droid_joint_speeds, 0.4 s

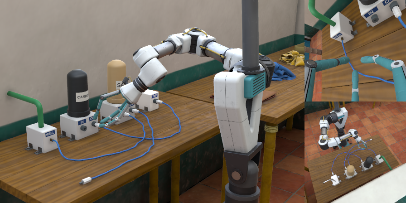R joints 105 28 -93 119 -125 67 70, 558 104 134, 62 37 -69, -58 -37 -73, 29, tips 0 -21 200, 18 10 199, -18 11 199. Torso joints 291. Camera -509 1387 758, 51 -80 -31, -84 -54 0

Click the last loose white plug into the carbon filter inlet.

[-0.03, -0.10, -0.06, -0.08, 0.23, -0.48, -0.60, 0.83, 0.000, 0.000, 0.000, 0.000, 0.000, 0.000, 0.000, 0.000, 0.000, 0.000]
